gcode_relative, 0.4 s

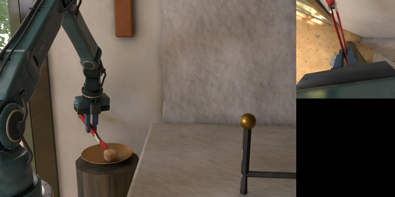R 397 391 861, 3 23 -97, 98 -17 -1, 11. Camera -135 -607 1243, 60 76 -24, 78 -62 -1

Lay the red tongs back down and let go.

G91 G1 X19.0 Y-27.9 Z51.1 A-2.3 B0.4 C1.0 S5.7
